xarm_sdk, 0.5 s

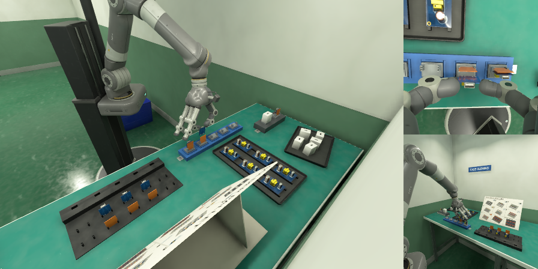R 528 -343 110, 6 -24 -97, -76 -64 11, 24, tips 0 -27 158, 30 109 169, 0 21 160, -30 109 169. Base. Camera 530 -987 564, 0 80 -61, 100 0 0
arm.set_servo_cartesian([528.2, -343.1, 110.5, 173.5, -12.7, -48.8])
arm.set_gripper_position(136)
arm.move_thumb(0.0, -26.7, 157.9)
arm.move_index(30.3, 109.3, 169.4)
arm.move_middle(0.0, 21.0, 160.4)
arm.move_ring(-30.3, 109.2, 169.5)
base.move(0.0, 0.0, 0.0)

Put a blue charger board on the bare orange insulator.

arm.set_servo_cartesian([529.2, -343.6, 91.0, 172.8, -16.4, -49.1])
arm.set_gripper_position(52)
arm.move_thumb(0.0, -23.5, 156.2)
arm.move_index(30.3, 111.4, 167.4)
arm.move_middle(0.0, 15.1, 157.4)
arm.move_ring(-30.3, 111.4, 167.4)
